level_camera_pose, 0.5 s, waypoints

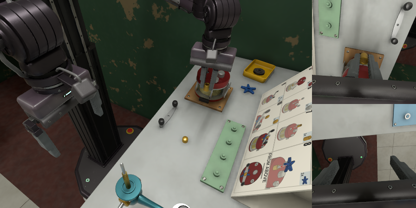R -172 311 251, 0 100 0, -51 0 -86, 110. L 145 372 461, 0 100 -1, -91 0 40, 16. Base. Camera 489, -2 70 72, 100 3 0
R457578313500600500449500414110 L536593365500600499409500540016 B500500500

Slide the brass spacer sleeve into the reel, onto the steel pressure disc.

L541581390500600500410500544000
